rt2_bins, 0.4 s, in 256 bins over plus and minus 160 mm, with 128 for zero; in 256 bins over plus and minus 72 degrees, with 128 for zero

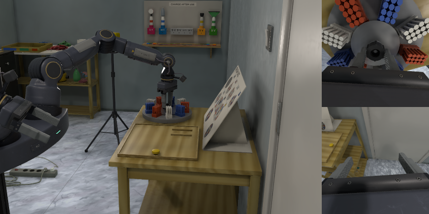R 374 -305 248, 82 27 -50, 31 -95 0, 110. L 482 587 59, -1 1 -100, -36 -93 0, 41. Base. Camera 879 -1098 591, -24 92 -30, 97 25 0

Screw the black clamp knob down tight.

0 128 128 128 128 128 128 0 127 128 127 128 127 47 183 128 128 128
